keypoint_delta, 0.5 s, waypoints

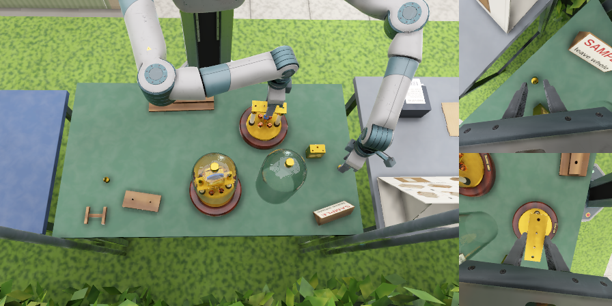R 170 1013 534, 0 100 1, 6 -1 100, 42. L 456 1132 365, 0 100 0, -55 0 -83, 39. Base. Camera 1189, 3 94 34, 100 -3 0

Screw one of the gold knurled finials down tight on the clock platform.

R499511500501501509500501489 L501529501 B500500500
